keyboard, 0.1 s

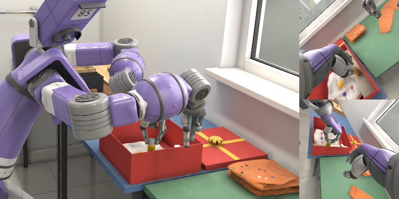R 142 541 1277, -1 100 0, 24 0 97, 32, tips 15 23 124, 24 70 125, 7 71 125, -10 40 66. L 44 616 1436, 0 100 0, -95 0 -32, 14, tips 16 -30 125, 25 -57 126, 7 -60 125, -10 -43 56. Base. Camera 753, 2 32 95, 100 -6 0

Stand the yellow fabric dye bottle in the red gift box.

L> f2 x14
